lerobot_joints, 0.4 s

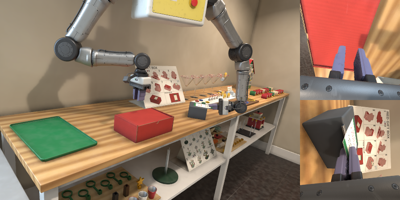R joints -15 51 -79 48 -147 -87 87, 47 -426 937, 63 76 -16, 10 13 99, 3. L joints 16 33 -118 129 0 -92 40, -14 114 1027, 0 0 -100, 96 29 0, 20. Torso joints 759. Base. Camera -892 542 1281, 84 -47 -26, -46 -88 11
{"right_j1.pos": -14.7, "right_j2.pos": 51.3, "right_j3.pos": -79.2, "right_j4.pos": 48.3, "right_j5.pos": -146.9, "right_j6.pos": -87.4, "right_j7.pos": 86.9, "right_grip.pos": 3, "left_j1.pos": 16.2, "left_j2.pos": 32.8, "left_j3.pos": -118.5, "left_j4.pos": 128.8, "left_j5.pos": -0.1, "left_j6.pos": -92.3, "left_j7.pos": 40.5, "left_grip.pos": 21, "t1.pos": 759.1, "forward.pos": 0.0, "left.pos": 0.0, "turn_left.pos": 0.0}

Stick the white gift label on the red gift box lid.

{"right_j1.pos": -14.9, "right_j2.pos": 52.3, "right_j3.pos": -79.2, "right_j4.pos": 50.1, "right_j5.pos": -146.7, "right_j6.pos": -86.6, "right_j7.pos": 86.3, "right_grip.pos": 0, "left_j1.pos": 16.2, "left_j2.pos": 32.8, "left_j3.pos": -118.5, "left_j4.pos": 128.8, "left_j5.pos": -0.1, "left_j6.pos": -92.4, "left_j7.pos": 40.5, "left_grip.pos": 21, "t1.pos": 758.8, "forward.pos": 0.0, "left.pos": 0.1, "turn_left.pos": 0.0}
